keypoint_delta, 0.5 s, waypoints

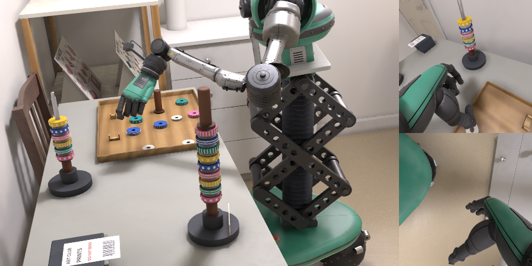R 286 942 2113, 69 70 -18, -59 68 43, 96, tips 15 -12 123, 21 106 124, 4 106 125, -13 107 122, -28 104 102. L -257 564 1403, -33 93 14, 39 1 92, 30, tips 15 -15 109, 16 -78 110, 6 -44 73, -10 -40 65, -21 -39 59. Base. Camera 1460, -3 41 91, 100 7 0

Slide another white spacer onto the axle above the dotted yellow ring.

R500500500t500500500i500500500r500500500 L549546607501500498503501507t501500497i500500497m500500501r500500501l500500501 B500500500
